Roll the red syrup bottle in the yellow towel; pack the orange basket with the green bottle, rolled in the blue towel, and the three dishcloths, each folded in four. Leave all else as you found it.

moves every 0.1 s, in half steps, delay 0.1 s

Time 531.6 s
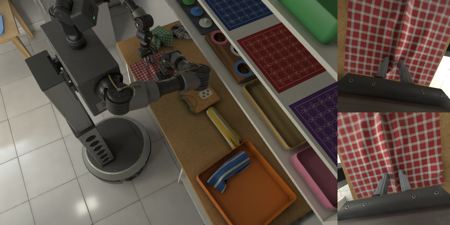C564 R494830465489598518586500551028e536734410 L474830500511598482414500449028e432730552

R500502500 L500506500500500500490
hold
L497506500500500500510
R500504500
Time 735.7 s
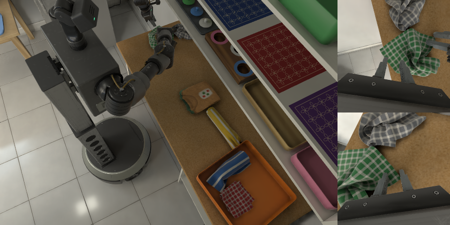C564 R509829537528584547586500449032e496746448 L481812569537593505501505400033e398722568

R501506498
hold
hold
R503508500
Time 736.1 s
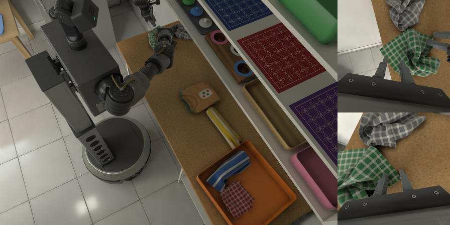C564 R509829537528584547586500449032e496746448 L481812569537593505501504400033e398722568

hold
R501506498
hold
R503508500
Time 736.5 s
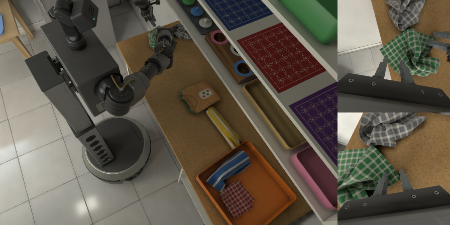C564 R509829537528584547586500449032e496746448 L480812569537593505501505400033e398722568

hold
R501506498
hold
R503508500500500500493
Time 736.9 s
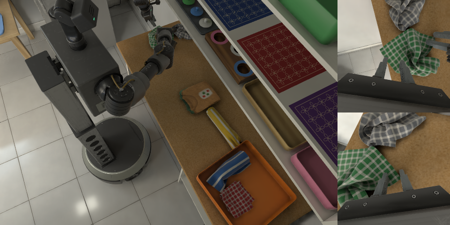C564 R509829537528584547586500449032e496746448 L480812569537593505501505400033e398722568

hold
R501506498
hold
hold
